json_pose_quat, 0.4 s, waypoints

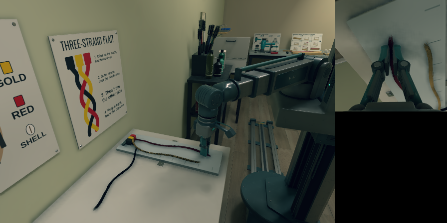R 410 452 807, 0 0 -100, 30 95 0, 5. Base. Camera 314 1060 1271, 34 -83 -43, -93 -37 -2
{"arm": {"position": [0.410, 0.452, 0.807], "rotation": [0.001, 0.154, 0.988, -0.002], "gripper": 0.005}, "base": [0.000, 0.000, 0.000]}

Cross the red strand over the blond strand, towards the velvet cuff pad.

{"arm": {"position": [0.417, 0.480, 0.832], "rotation": [0.001, 0.016, 1.000, -0.002], "gripper": 0.000}}
